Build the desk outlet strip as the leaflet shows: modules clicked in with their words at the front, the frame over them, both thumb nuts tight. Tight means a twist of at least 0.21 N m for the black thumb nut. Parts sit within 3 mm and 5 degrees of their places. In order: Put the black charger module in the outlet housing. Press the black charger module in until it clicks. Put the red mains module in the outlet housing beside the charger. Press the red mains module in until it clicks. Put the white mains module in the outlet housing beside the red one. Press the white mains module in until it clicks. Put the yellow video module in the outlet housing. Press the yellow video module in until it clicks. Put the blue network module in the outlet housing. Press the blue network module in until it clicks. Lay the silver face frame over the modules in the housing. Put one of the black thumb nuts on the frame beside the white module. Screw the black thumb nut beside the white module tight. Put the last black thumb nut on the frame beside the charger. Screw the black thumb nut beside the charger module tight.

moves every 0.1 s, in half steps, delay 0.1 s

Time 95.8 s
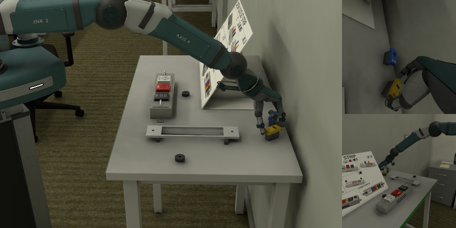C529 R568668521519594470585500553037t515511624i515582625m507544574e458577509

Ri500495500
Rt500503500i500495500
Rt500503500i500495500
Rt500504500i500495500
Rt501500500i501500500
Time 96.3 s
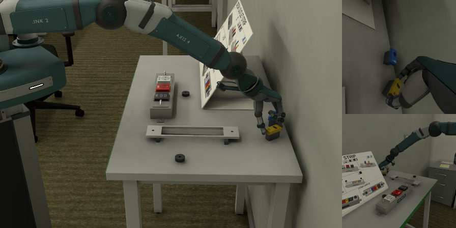C529 R568668521519594470585500553030t514515624i515576625m507544574e458576509

Rt501503500i501497500m500500499
R500500500502502501500m500500497
R503500497512516507500t500504500i500495500
R503502493526534513500t500504500m500500497
R505502491534548515500t500505499i500495499m500500497
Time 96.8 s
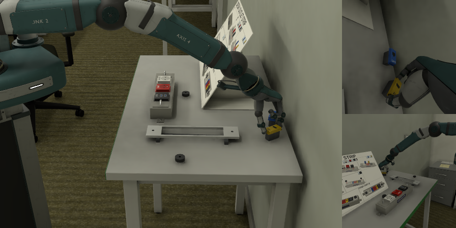C529 R568668521513596475589500545029t514515624i515575626m507544571e458579508

R505502491540554512500t501505499
R503504490542558508500
R502504488543560504500t502504500
R499504489544558500500
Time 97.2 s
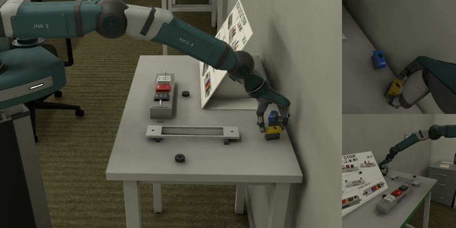C529 R568668520501600502600499506028t514516624i515574625m507544569e458581506

R496506489544558497500
R496508489544556490500
R493508489545552485500
R492508491539542483500
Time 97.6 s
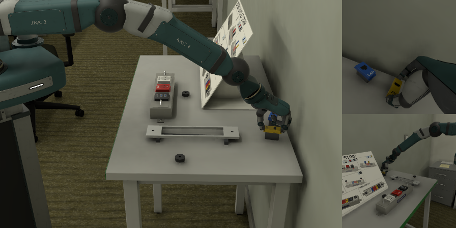C529 R568668519513594532594499465028t515516624i515574625m507544569e458574504

R492508494531532484500
R494506495518518491500
R497506497507506498500
hold
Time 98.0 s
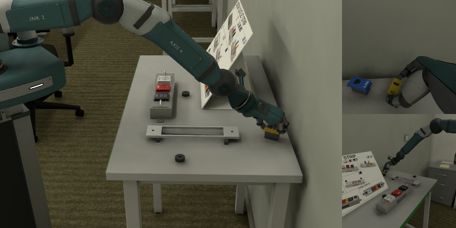C529 R568668519529585545585500447028t516516624i515574625m507544569e458571504

hold
R498502499
Rt499502500i500499500m500500501
Rt499499500i500504500m500500504
R500500500t499497500i500507500m500500505
Rt499496500i500507500
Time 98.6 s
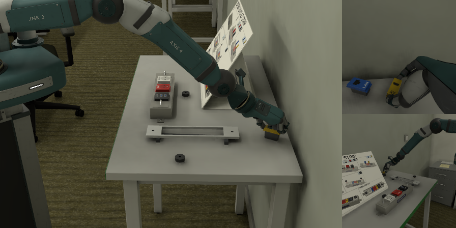C529 R568668519528585545585500447030t516515624i515577625m507544572e458571504

Ri500505500
hold
hold
Rt500506500i500495500
hold
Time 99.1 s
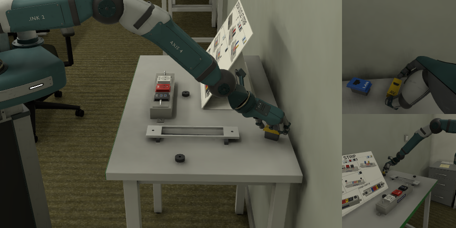C529 R568668519528585545585500447035t515513624i515581625m507544574e458571504

Rt500506500i500495500
R498500499t500504500i500495500
Rt500502500i500497500
Rt500505499i500494499m500500498
R499496502t500505499m500500497
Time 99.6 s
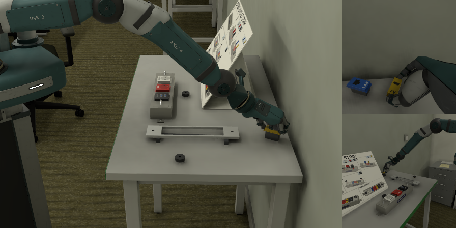C529 R568668518528585545585500447028t515517625i515576625m507544574e457571504

R487468510500498497500t500507499i500494499m500500497
R470440522501496493500t500507499i501493499m500500497
R439438540501494480500t500508499i501492499m500500497
R415456557503490471500t500509499i501491499m500500497
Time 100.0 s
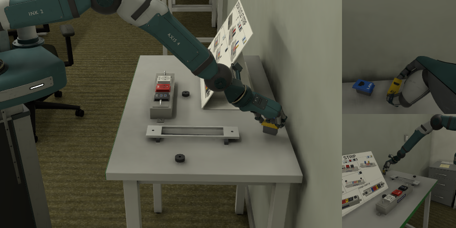C529 R563660521531583546586496448026t515518624i515575625m507544570e454558505

R402474570502488468500t501511499i501490499m500500497
R398486574503486471500t501512498i501489498m500500497
R398492574503484477500t501513498i501487498m500500497
R400492576503484484500
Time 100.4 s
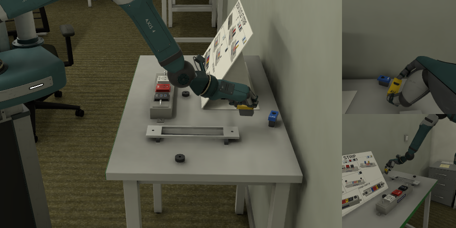C529 R543654535544574551587478456025t515519624i515574625m507544566e449547512

R398492577502482491500t501514498i502486498m500501498
R400490578498482499500
R401488577497480507500
R401488577495480516500
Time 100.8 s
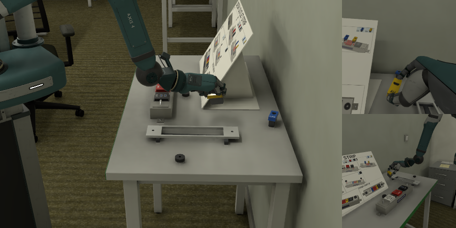C529 R522652550541572556591474468025t515519624i515574625m507545564e443540520

R402490580492480522500
R402490580490478525500
R403490578487478528500
R407494576486478527500
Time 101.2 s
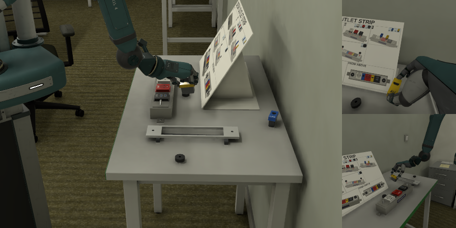C529 R501650566521581556598487483025t515519625i515574625m507545564e432529527

R428512560489482520500
R452528541491488514500
R475524524
Rt501509498i501491498m500500499
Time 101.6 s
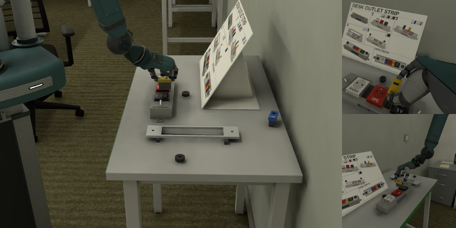C529 R487653576504586551600499494025t515519625i515574626m507545564e428528531

Rt501506499i500494499
R499500502500500500500m500500501
R499500502
Rt501508499i501492499
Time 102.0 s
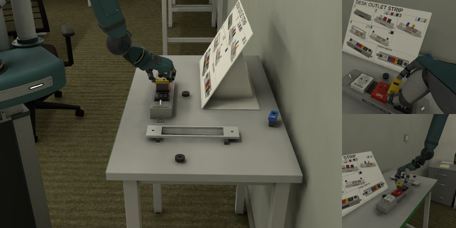C529 R486654577503586551600500495026t515519624i515574625m507545564e428528532

Rt501507499i501494499
R499500502
Rt500507499
Rt500508499i501492499
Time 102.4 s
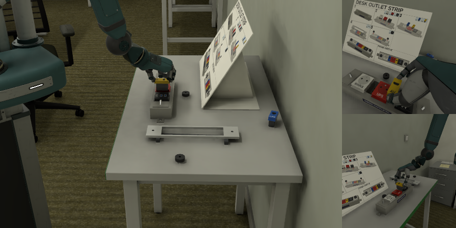C529 R486654577503586551600500495026t516519624i515575625m507545564e428528532

R498500499500500500500t500509499i501491499
Rt500511498i501489498m500500499
R500504500t501513498i501487498
R500510497t501511498i501489498
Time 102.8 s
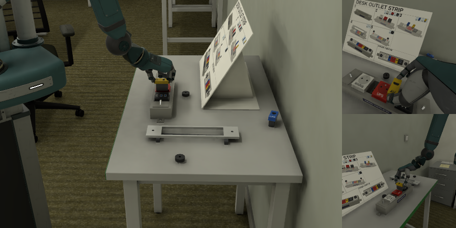C529 R486654577503586551600500495025t515519624i515574625m507545564e428529532

R500516497t501510499i501490499m500500499
R500516497t500506499i500494499
R500514500m500500501
R500514500
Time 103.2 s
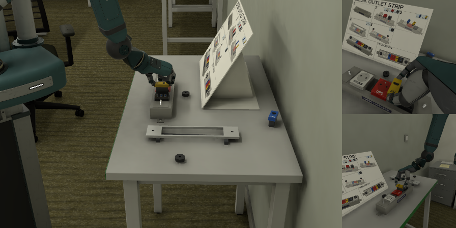C529 R486658576503586551600500495026t515519624i515574625m507545563e430531533

R500510500i501494499
hold
Rt500508499i501492499
Rt501509499i501491499
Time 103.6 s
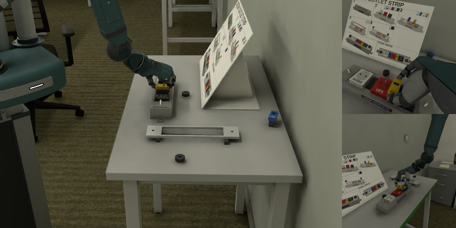C529 R486659576503586551600500495026t515519624i515574625m507545564e431532533

Rt501511498i501490498m500500499
Rt501512498i501488498
Rt501506499i501494499
R500506500
R498514499m500500501
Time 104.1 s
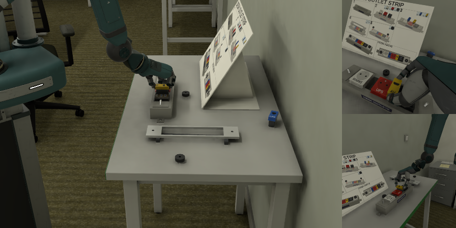C529 R486659576503586551600500495026t515519624i515574625m507545563e431533534

R498518499t500508499i501492499
R500518497t500509499i501491499
R500518497t499510498i501489498m500500499
R498516499t499512498i501488498
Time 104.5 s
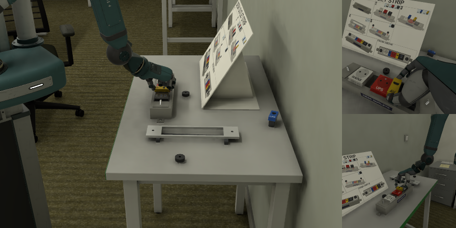C529 R486662576503586551600499495026t516519624i516574625m507545564e433535534

Rt499513498i501487498
R500512500499500502500t499514498
hold
hold
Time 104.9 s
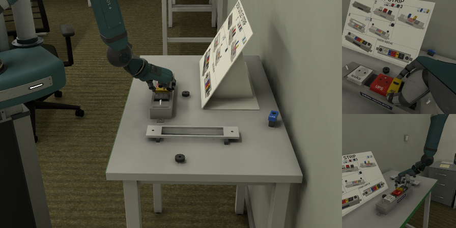C529 R486663576503586551600499495025t517519624i516574625m507545563e433535535

R500506500t499510498i501490498
R500504500t499503500i500496500
R500500500t500499500i500501500
R498496499t500497500i500503500
R498486499t500495500i500505500
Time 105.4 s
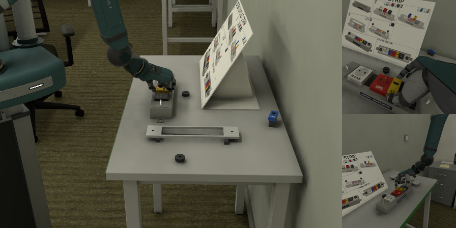C529 R486662576503586551600500495027t517518624i516576626m507545563e433535534

R494476501t499494500i500506500m500499505
R466480501500496500500t499496500m500498507
R442490502500492500500t499498500i500502500m500498508
R455508502i499500500m500500506
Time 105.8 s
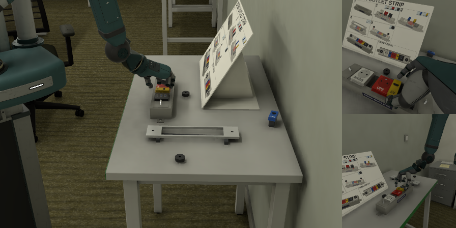C529 R481659576502586551600500497035t516513624i516582626m507543569e429531534

R483524502
R497528503m500501502
R497530503
R496524505m500500501
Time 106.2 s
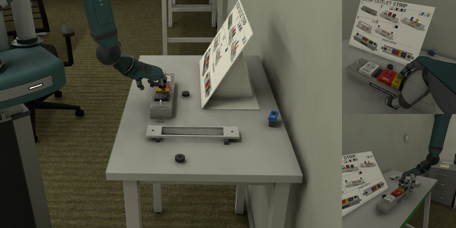C529 R478661576502586551600498498035t516512624i516581625m507544573e431533536

hold
R496516505498500506500
hold
R495516506i497502500
R499512504499500504500t499495500i496508500
R515488491497500497500t499494500i496511500
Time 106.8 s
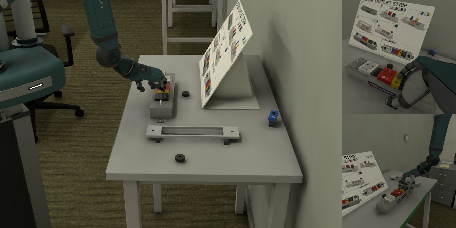C529 R478662576503586551600497498035t516512624i517580625m507544574e431534536

R537462476496498486500i496513500
R561446460492494465500t500497500i499505500
R574446447488492449500i502499500
R580458446482490439500i502497500
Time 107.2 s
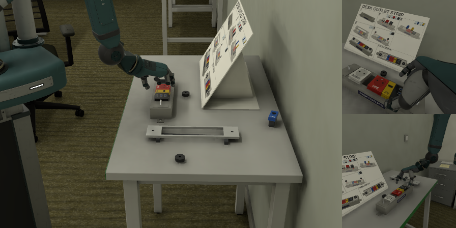C529 R488654569517586548598479502046t515506624i513591625m507544574e432531529

R582470450476492437500
R582480453470492439500i501499500
R584486457463494441500
R588494458454496449500
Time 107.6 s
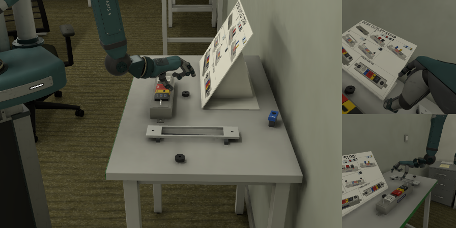C529 R506647559552579533579441516045t515506624i515588625m507544574e440539525

R594498461445496460500
R594498463438496478500
R596498465435496491500
R596498465433492503500
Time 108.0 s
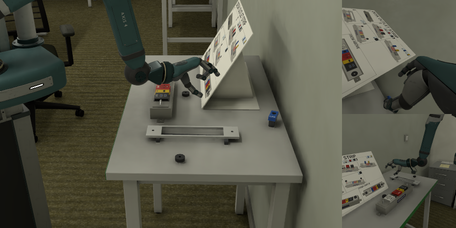C529 R527647550569572503563437546045t515506624i515588625m507544574e444543521

R597500466433490513500
R603502468435486517500
R607508473438484516500
R611522487443480510500
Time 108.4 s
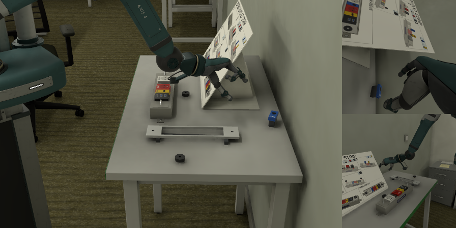C529 R549647542565571473561472574045t515506624i515588625m507544574e448547518

R607536502452478505500
R582548510467484499500
R550548512481488495500
R521530509
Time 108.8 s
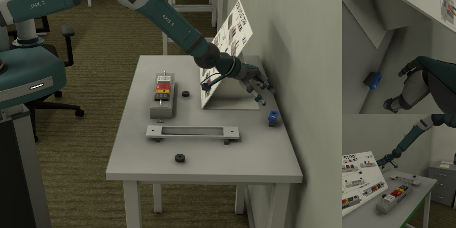C529 R569655541568562461551499586045t515506624i515588625m507544574e454567519

hold
R500502503
R499502502500500500500
R499504502
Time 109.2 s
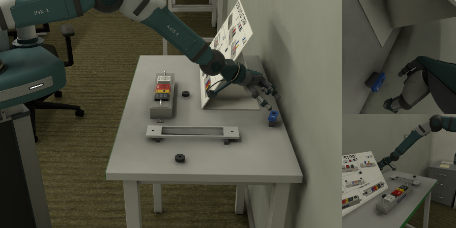C529 R571658542569561461549500587045t515506624i515588625m507544574e455569519

R500512503
R502526501
R502538501
R502540501
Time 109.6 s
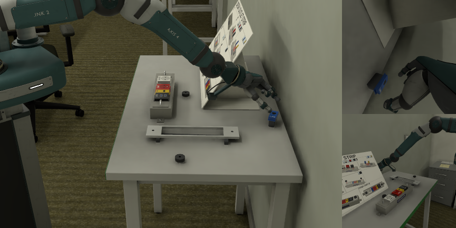C529 R571662542569561461549500587045t515506624i515588625m507544574e455574519

R499534502
R499526502
R499514502
R500504500
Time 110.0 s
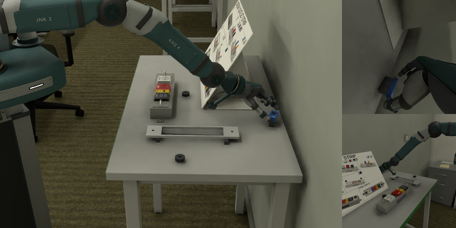C529 R572669542569561461549500587045t515506624i515588625m507544574e456579520

hold
hold
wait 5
Rt500505500i500495500
hold
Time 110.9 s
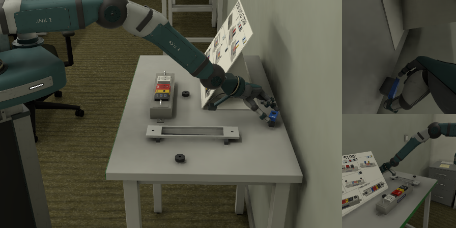C529 R572669542569561461549500587044t515506624i515587625m507544574e456579520

Ri500495500
Rt500504500i500495500
Rt500504500i500495500
Rt500504500i500495500
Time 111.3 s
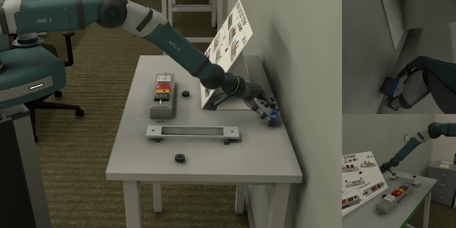C529 R572669542569561461549500587035t515512624i516580625m507544574e456579520

Rt500503500i499495500
Rt500503500i499495500
Rt500499500i499500500
Rt501504500i501497500
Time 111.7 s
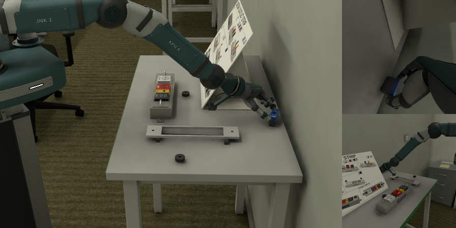C529 R572669542569561461549500587032t515513624i514577626m507544574e456579520

Rt501508499i502492499m500500497
Rt501512499i502488498
R491484498m500500497
R477458494t501511499i501489498m500500497
R452446489t501512498i501488498m500500497
